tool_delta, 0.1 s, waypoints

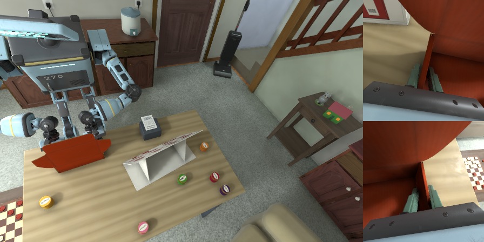R -518 1031 458, 13 80 -59, -87 -19 -45, 27. L -312 1050 568, 38 82 -42, -86 15 -49, 22. Base. Camera 1075, 13 78 62, 99 -17 0

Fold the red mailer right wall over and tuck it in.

R487507528486498491498 L492502512501503500497 B500500500
